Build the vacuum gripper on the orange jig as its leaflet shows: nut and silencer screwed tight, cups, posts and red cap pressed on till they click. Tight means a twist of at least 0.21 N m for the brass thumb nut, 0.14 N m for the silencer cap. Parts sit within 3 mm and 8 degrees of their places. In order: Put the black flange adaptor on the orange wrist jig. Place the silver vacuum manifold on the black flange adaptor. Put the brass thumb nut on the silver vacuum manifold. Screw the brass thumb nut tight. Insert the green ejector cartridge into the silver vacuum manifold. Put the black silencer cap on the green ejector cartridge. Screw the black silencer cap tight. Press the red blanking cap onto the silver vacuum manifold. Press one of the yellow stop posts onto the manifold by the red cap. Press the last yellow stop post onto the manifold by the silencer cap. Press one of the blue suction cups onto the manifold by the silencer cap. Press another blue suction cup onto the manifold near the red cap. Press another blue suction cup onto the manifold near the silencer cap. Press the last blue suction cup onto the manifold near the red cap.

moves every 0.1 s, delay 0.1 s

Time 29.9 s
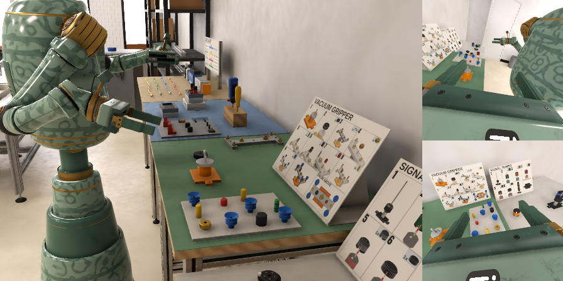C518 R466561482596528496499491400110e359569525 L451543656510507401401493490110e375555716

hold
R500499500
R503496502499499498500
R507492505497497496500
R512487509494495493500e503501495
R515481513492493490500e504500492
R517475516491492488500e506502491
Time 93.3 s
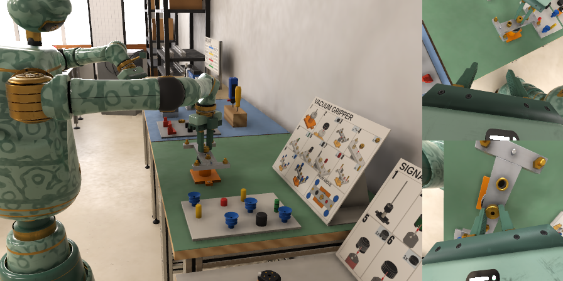C518 R495608568499600502574499567027e470545501 L440575625557577471455500411064e344544670

R500500500500500500500
hold
hold
hold
R500500500500500500500
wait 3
R500500500500500500514
R499500500500499500512
hold
hold
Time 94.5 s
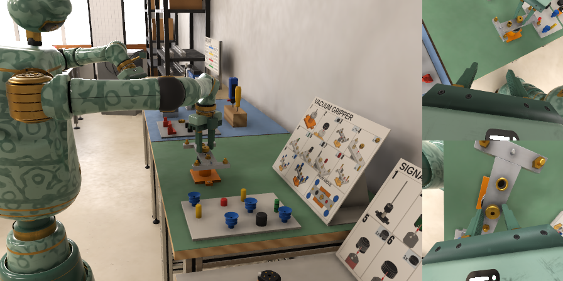C518 R495608569499600502575499567040e470545501 L440575625557577471455499411064e344544670

R499499500500499501500
R499499500500484500500
R500500500501464499500
R500500500501452499500
R500500499501448498500
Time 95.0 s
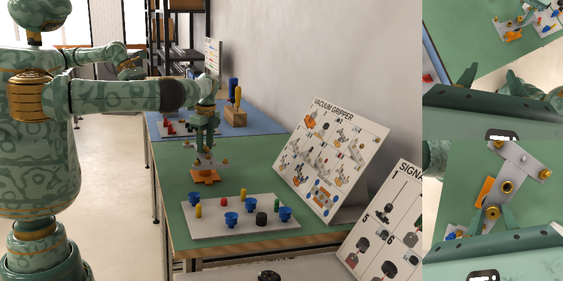C518 R495608569499600501546499589039e470547501 L440575625557577471455499411064e344544670

R500499500501448498500
R500500499501449499500
R500500500501449499500
R500500500501449498500
R500499500501448498500
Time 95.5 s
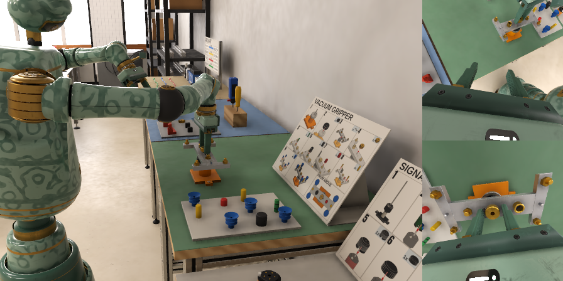C518 R495608569499600501452499588039e469553501 L440575625557577471455499411064e344544670

R499499499501448498500
R499500499501449499500
R500500499501449499500
R500500500501448498500
R500500500501448498500
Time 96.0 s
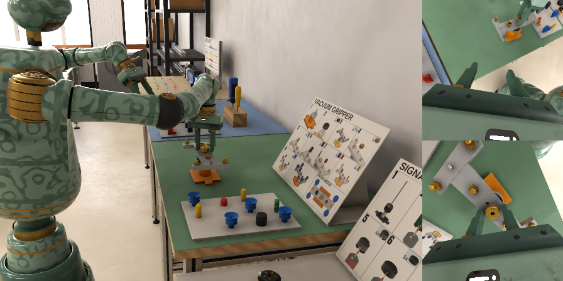C518 R495608568499600502402499518039e468557501 L440575625557577471455499411064e344544670

R500499500501448498500
R500499500501449498500
R499500500501449499500
R499500500501448499500
R500499500501448498500
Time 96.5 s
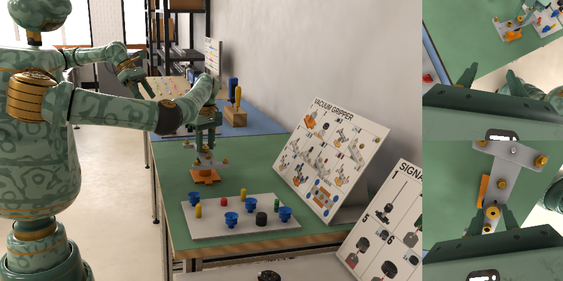C518 R495608569499600502438501422039e467562502 L440575625557577471455499411064e344544670

R500499500501449498500
R499500499501449498500
R500500499501448498500
R500500500501449499500
R499500500501449499500
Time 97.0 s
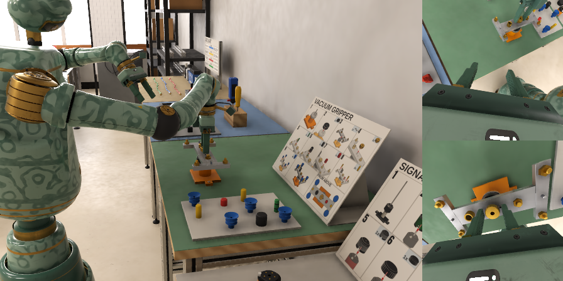C518 R495608569499600502531502405039e465565503 L440575625557577471455499411064e344544670

R500500500502449498500
R500499499502448498500
R500499499501448499500
R499500500501449499500
R499500500501464499500
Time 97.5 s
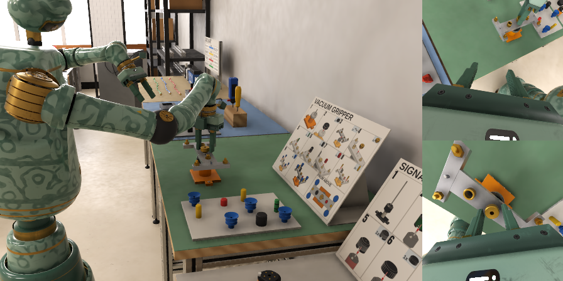C518 R495608569499600502593502463039e464568504 L440575625557577471455499411064e344544670

R500500500500485499500
hold
hold
R499499500500500500461
hold
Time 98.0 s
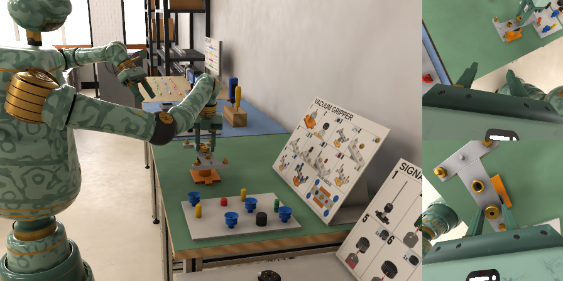C518 R495608569499600501600501495039e464569505 L440575625557577471455499411064e344544670

R500499499
hold
R500499499500501500500
R500499499500516500500
R500500499499537501500
R500500499499548502500
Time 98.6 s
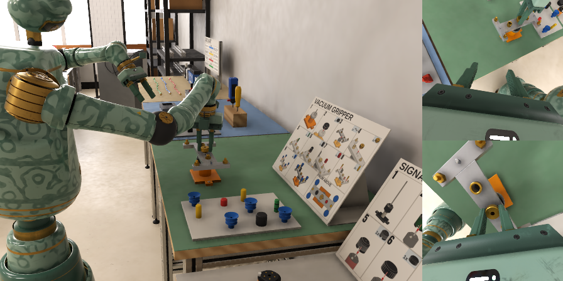C518 R495608569499600502598501478027e464569504 L440575625557577471455499411064e344544670

R500500499498552502500
R500500499498553503500
R500500499499552503500
R500500500499552503500
R500500500499552503500
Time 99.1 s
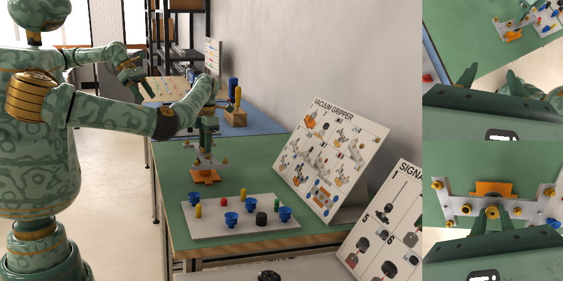C518 R495608569500600501527501404027e466564503 L440575625557577471455499411064e344544670

R499500500499552502500
R499500500499552502500
R499500500499552502500
R499500500499551502500
R499500500498551502500
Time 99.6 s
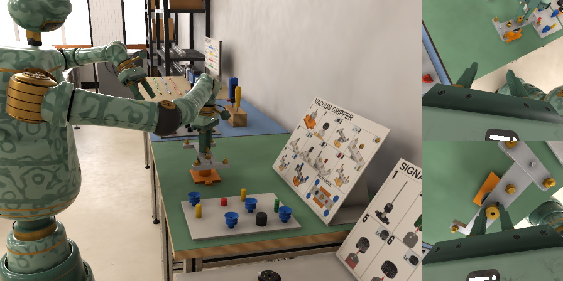C518 R495608569499600502443501418027e467561502 L440575625557577471455499411064e344544670

R499500500498552502500
R499500500498552502500
R499500500498551503500
R499500500498552503500
R499500500498552503500
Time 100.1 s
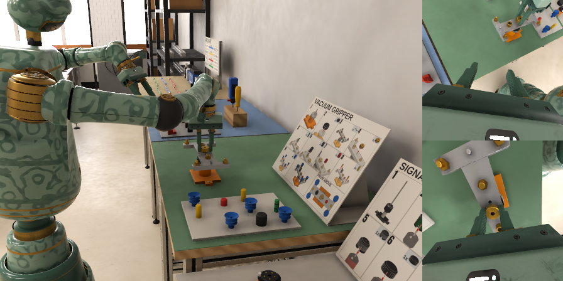C518 R495608568500600501401500512027e469556501 L440575625557577471455499411064e344544670

R499500500499552503500
R499500501499552503500
R499500501499552504500
R499500501500552503500
R499500501500552503500
